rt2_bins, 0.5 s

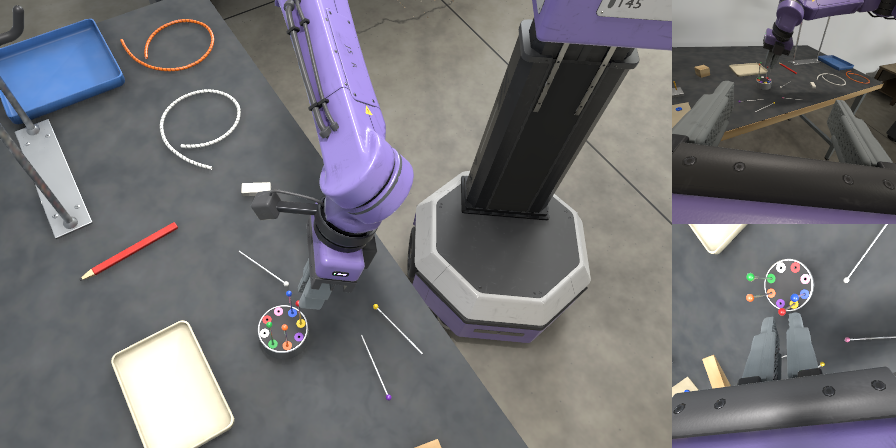R 557 -467 125, 22 -27 -94, -97 -18 -18, 13. L 520 26 274, 0 -100 -7, -100 0 -1, 94. Camera 845 -414 785, -51 -4 -86, -10 100 1

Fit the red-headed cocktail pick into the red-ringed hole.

0 130 126 120 128 128 128 221 128 128 128 128 128 128 0
